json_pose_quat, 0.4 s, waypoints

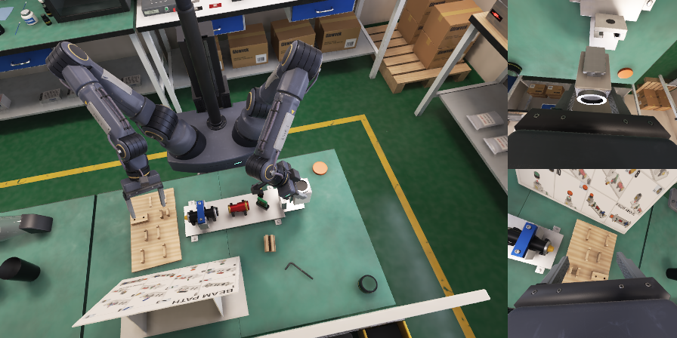R 392 -260 174, 54 -10 -84, 37 -87 34, 90. L 422 253 169, 0 57 -82, -100 0 0, 58. Base. Camera 820 74 1049, -50 4 -87, 18 98 -6
{"right": {"position": [0.392, -0.260, 0.174], "rotation": [0.118, 0.931, 0.229, 0.260], "gripper": 0.090}, "left": {"position": [0.422, 0.253, 0.169], "rotation": [0.211, -0.675, 0.674, 0.214], "gripper": 0.058}, "base": [0.000, 0.000, 0.000]}

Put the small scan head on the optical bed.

{"right": {"position": [0.392, -0.261, 0.175]}, "left": {"position": [0.399, 0.235, 0.160], "rotation": [0.211, -0.680, 0.668, 0.216], "gripper": 0.048}, "base": [0.000, 0.000, -0.001]}
